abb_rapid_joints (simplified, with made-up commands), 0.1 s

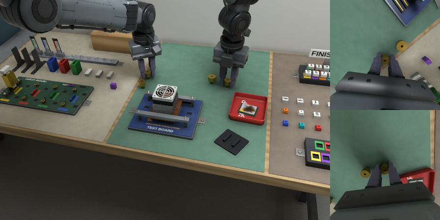R joints 54 14 -109 51 -47 -11 -41, 452 -155 25, 0 0 -100, -19 -98 0, 23. L joints 11 -4 -18 59 1 -70 51, 442 115 25, 0 0 -100, -55 84 0, 23. Torso joints 775. Base. Camera -335 -205 608, 70 24 -67, 28 -96 -6
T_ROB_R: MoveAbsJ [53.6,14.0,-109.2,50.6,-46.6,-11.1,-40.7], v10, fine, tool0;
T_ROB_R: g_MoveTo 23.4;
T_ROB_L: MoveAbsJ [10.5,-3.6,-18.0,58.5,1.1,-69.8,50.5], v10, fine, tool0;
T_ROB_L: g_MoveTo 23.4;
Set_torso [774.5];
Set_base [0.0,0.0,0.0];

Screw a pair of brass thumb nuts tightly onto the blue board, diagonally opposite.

T_ROB_R: MoveAbsJ [53.8,14.4,-109.1,51.4,-46.9,-11.4,-40.4], v40, fine, tool0;
T_ROB_R: g_MoveTo 0.0;
T_ROB_L: MoveAbsJ [10.7,-2.4,-19.0,59.1,-3.2,-70.2,55.3], v50, fine, tool0;
T_ROB_L: g_MoveTo 0.0;
